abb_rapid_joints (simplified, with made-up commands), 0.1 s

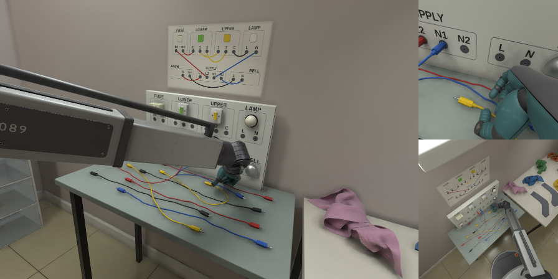R joints 12 74 210 41 -58 -31, 771 -14 803, -18 44 -88, 97 21 -9, 7, tips 18 29 104, 18 66 105, 7 36 87, -9 31 78, -18 32 70. Torso joints 667. Base. Camera 239 -446 1191, 70 65 -29, 70 -71 8
MoveAbsJ [12.2,74.5,210.3,41.5,-58.4,-31.0], v10, fine, tool0;
g_MoveTo 6.9;
Set_thumb [17.6,29.5,104.2];
Set_index [17.7,66.4,104.6];
Set_middle [6.6,36.5,86.7];
Set_ring [-8.5,31.1,78.4];
Set_little [-18.4,32.0,70.4];
Set_torso [666.8];
Set_base [0.0,0.0,0.0];

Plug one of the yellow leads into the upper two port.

MoveAbsJ [11.8,74.4,208.9,41.4,-58.0,-30.6], v60, fine, tool0;
g_MoveTo 7.2;
Set_thumb [17.1,28.8,104.0];
Set_index [17.2,66.6,104.7];
Set_middle [6.0,36.0,86.9];
Set_ring [-8.9,31.3,77.6];
Set_little [-17.3,32.4,70.5];
Set_base [0.1,0.1,0.0];
